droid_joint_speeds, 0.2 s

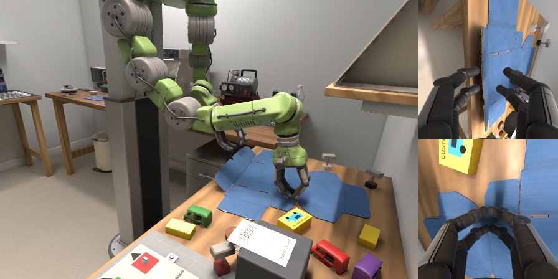R joints -13 21 15 70 140 112 -25, 620 -90 808, 24 0 -97, -97 0 -24, 0, tips 19 -8 145, 18 6 146, -18 7 147, -18 -5 145. L joints -53 -46 31 121 116 97 25, 353 67 852, 67 3 -74, 74 3 67, 40, tips 18 33 147, 18 -23 147, -18 -23 147, -18 23 147. Torso joints 693. Base. Camera 732 -763 1199, -49 80 -34, 85 53 3

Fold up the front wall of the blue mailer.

[0.00, 0.01, -0.01, -0.01, 0.01, -0.01, 0.00, 1.00, 0.000, 0.000, 0.000, 0.000, 0.000, 0.000, 0.000, 0.000, 0.000, 0.000, 0.000, 0.000, 0.02, -0.02, -0.02, 0.02, 0.05, -0.07, -0.01, 0.77, 0.000, -0.001, -0.005, 0.000, 0.039, -0.010, 0.000, 0.044, -0.010, 0.000, -0.044, -0.010, 0.000, 0.000, 0.000, 0.00]
